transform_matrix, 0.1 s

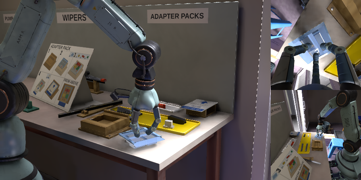R 286 -254 44, 3 16 -99, 95 30 7, 30, tips 0 -23 146, 19 12 147, -20 11 147. Base. Camera -377 -942 414, 66 71 -24, 73 -69 -3
matrix: -0.302 0.953 0.026 0.286 0.943 0.295 0.156 -0.254 0.141 0.072 -0.987 0.044; gripper: 0.030; thumb: 0.000 -0.023 0.146; index: 0.019 0.012 0.147; middle: -0.020 0.011 0.147
base: 0.000 0.000 0.000

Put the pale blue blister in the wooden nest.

matrix: -0.312 0.950 0.032 0.286 0.940 0.304 0.154 -0.254 0.137 0.078 -0.987 0.029; gripper: 0.029; middle: -0.019 0.011 0.147
